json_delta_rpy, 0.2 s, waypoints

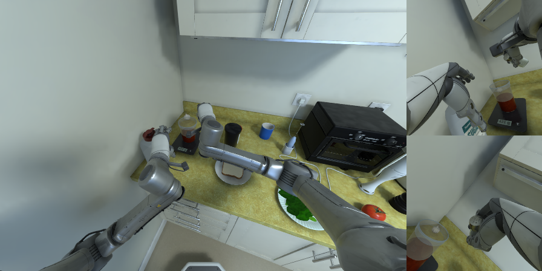R 735 8 262, 69 4 -72, 71 12 69, 20, tips 15 30 134, 25 60 135, 6 71 135, -11 71 131. L 576 144 227, 71 -6 -71, -69 -28 -67, 104, tips 9 10 133, 25 -112 135, 6 -113 135, -11 -113 131. Base. Head 0 41. Camera 140 1 654, 75 0 -66, 0 -100 0

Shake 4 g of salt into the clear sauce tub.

{"right": {"position": {"x": 21.4, "y": 18.2, "z": 6.0}, "rotation": {"roll": -8.6, "pitch": -4.8, "yaw": 2.4}, "grip": 0.05, "thumb": {"thumb_x": -7.0, "thumb_y": 28.0, "thumb_z": -10.0}, "index": {"index_x": -1.5, "index_y": -7.3, "index_z": -2.9}, "middle": {"middle_x": 0.0, "middle_y": -13.8, "middle_z": -5.8}, "ring": {"ring_x": 0.6, "ring_y": -6.9, "ring_z": -2.0}}, "left": {"position": {"x": -0.1, "y": -0.1, "z": 0.1}, "thumb": {"thumb_x": 0.0, "thumb_y": -0.1, "thumb_z": 0.0}, "index": {"index_x": 0.0, "index_y": -0.1, "index_z": 0.0}, "middle": {"middle_x": 0.0, "middle_y": 0.1, "middle_z": 0.0}}, "base": {"forward": -0.1, "left": -0.2, "turn_left": 0.0}}
